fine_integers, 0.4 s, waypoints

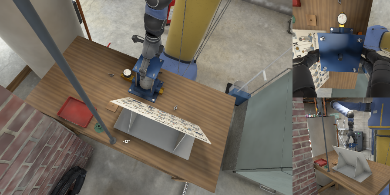R 686 -74 224, 1 -1 -100, -100 3 -1, 109, tips 0 -69 177, 15 62 178, -15 62 178. Base. Camera 1148 63 900, -40 -11 -91, -39 92 6
68603,-7425,22448,-21877,22532,-136,10895,0,-6944,17678,1517,6189,17796,-1517,6213,17790,0,0,0

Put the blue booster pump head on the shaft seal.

68589,-7386,21942,-21872,22529,-138,9224,0,-5696,17782,1517,5313,17782,-1517,5361,17822,-4,-3,1
